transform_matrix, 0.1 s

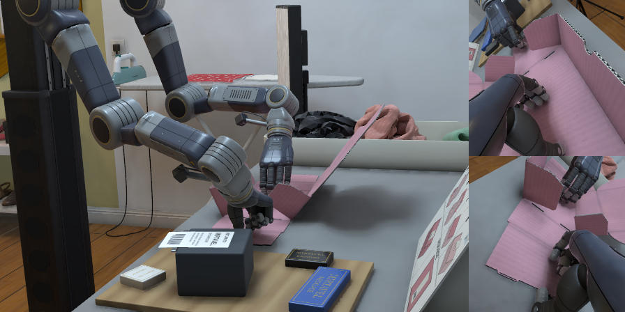R 501 -219 759, 1 9 -100, 2 100 9, 29, tips 16 16 107, 16 76 107, 6 44 74, -10 41 66, -22 39 59. L 470 52 777, 1 -1 -100, -12 99 -1, 69, tips 14 -4 124, 21 -88 125, 5 -87 125, -13 -90 121, -27 -90 109. Base. Camera 954 -1437 1225, -35 91 -22, 94 35 -4
right matrix: -1.000 0.023 0.008 0.501 0.023 0.996 0.088 -0.219 -0.006 0.088 -0.996 0.759; gripper: 0.029; thumb: 0.016 0.016 0.107; index: 0.016 0.076 0.107; middle: 0.006 0.044 0.074; ring: -0.010 0.041 0.066; little: -0.022 0.039 0.059
left matrix: -0.993 -0.117 0.014 0.470 -0.117 0.993 -0.008 0.052 -0.013 -0.010 -1.000 0.777; gripper: 0.069; thumb: 0.014 -0.004 0.124; index: 0.021 -0.088 0.125; middle: 0.005 -0.087 0.125; ring: -0.013 -0.090 0.121; little: -0.027 -0.090 0.109
base: 0.000 0.000 0.000

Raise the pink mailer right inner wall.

right matrix: -1.000 0.023 0.003 0.501 0.023 0.996 0.092 -0.216 -0.001 0.092 -0.996 0.760; gripper: 0.027; thumb: 0.017 0.018 0.107; middle: 0.006 0.044 0.075; ring: -0.010 0.041 0.067; little: -0.021 0.039 0.060
left matrix: -0.993 -0.118 0.001 0.466 -0.118 0.993 0.001 0.053 -0.001 0.001 -1.000 0.763; gripper: 0.070; thumb: 0.015 -0.004 0.125; index: 0.021 -0.089 0.126; middle: 0.004 -0.089 0.125; little: -0.028 -0.092 0.108
